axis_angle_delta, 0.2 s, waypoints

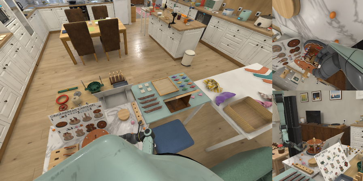R 93 343 159, -85 49 20, -19 8 -98, 28, tips 19 33 149, 31 79 150, 8 80 150, -14 48 80. Base. Head 54 50. Camera 76 62 1038, 38 52 -77, 81 -59 0

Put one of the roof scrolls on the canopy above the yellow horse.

position: 0.0 0.0 0.0; rotation: 0.40 0.61 0.68 0.5; gripper: 2.8; thumb: 0.0 0.0 0.0; index: 0.0 0.0 0.0; middle: 0.0 0.0 0.0; ring: 0.0 0.0 0.0
base: 0.0 0.0 0.1
